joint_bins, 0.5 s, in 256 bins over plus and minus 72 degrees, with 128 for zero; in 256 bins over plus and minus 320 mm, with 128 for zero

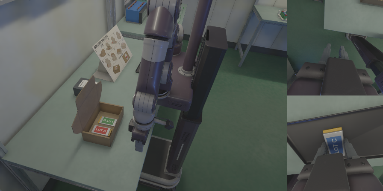R joints 61 70 6 100 5 4 -67, 237 -504 800, 0 1 -100, 2 -100 -1, 56. L joints 91 -1 31 123 0 27 -92, 54 452 1067, 0 2 -100, -1 -100 -2, 30. Torso joints 810. Base. Camera -23 838 1679, 15 -72 -68, -96 -27 6

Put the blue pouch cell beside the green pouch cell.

110 103 142 156 119 111 155 143 128 128 128 128 128 128 128 82 128 128 128 128
